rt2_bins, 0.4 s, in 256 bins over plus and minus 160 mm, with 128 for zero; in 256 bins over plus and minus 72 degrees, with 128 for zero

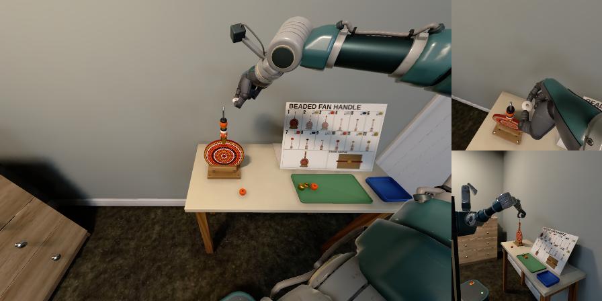R 537 -264 334, 19 38 -90, 89 -45 -1, 9, tips 18 29 107, 18 63 108, 7 43 64, -9 41 57, -21 40 52. Base. Head -25 42. Camera 128 -39 554, 67 -31 -67, -42 -91 0

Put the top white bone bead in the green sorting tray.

0 96 86 87 128 127 128 255 128 128 128 128 128 128 128 129 127 127 129 127 128 129 127 128 128 128 128 128
